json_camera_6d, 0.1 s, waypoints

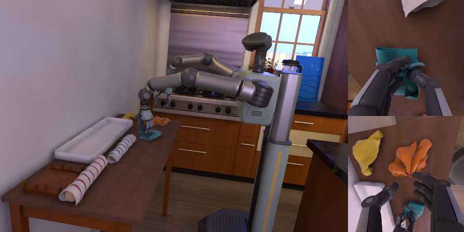R -90 -83 1756, -31 91 28, 94 34 -5, 31, tips 0 -25 145, 23 23 146, 0 23 147, -23 23 146. L -174 101 1527, -1 97 26, -86 -14 49, 0, tips 0 8 145, 23 2 145, 0 -9 149, -23 3 145. Base. Camera 545, 8 -96 -27
{"right": {"position": [-0.090, -0.083, 1.756], "rotation": [0.137, -0.247, 0.959, 0.940, 0.337, -0.048], "gripper": 0.031, "thumb": [0.000, -0.025, 0.145], "index": [0.023, 0.023, 0.146], "middle": [0.000, 0.023, 0.147], "ring": [-0.023, 0.023, 0.146]}, "left": {"position": [-0.174, 0.101, 1.527], "rotation": [-0.507, 0.216, -0.834, -0.862, -0.138, 0.488], "gripper": 0.000, "thumb": [0.000, 0.008, 0.145], "index": [0.023, 0.002, 0.145], "middle": [0.000, -0.009, 0.149], "ring": [-0.023, 0.003, 0.145]}, "base": [0.000, 0.000, 0.000]}

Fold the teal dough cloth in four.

{"right": {"position": [-0.091, -0.083, 1.756], "rotation": [0.137, -0.247, 0.959, 0.940, 0.337, -0.048], "gripper": 0.031, "thumb": [0.000, -0.025, 0.145], "index": [0.023, 0.023, 0.146], "middle": [0.000, 0.023, 0.146], "ring": [-0.023, 0.024, 0.146]}, "left": {"position": [-0.176, 0.103, 1.529], "rotation": [-0.505, 0.215, -0.836, -0.863, -0.134, 0.487], "gripper": 0.033, "thumb": [0.000, 0.032, 0.145], "index": [0.023, -0.028, 0.147], "middle": [0.000, -0.026, 0.147], "ring": [-0.023, -0.030, 0.147]}, "base": [0.000, 0.000, 0.000]}
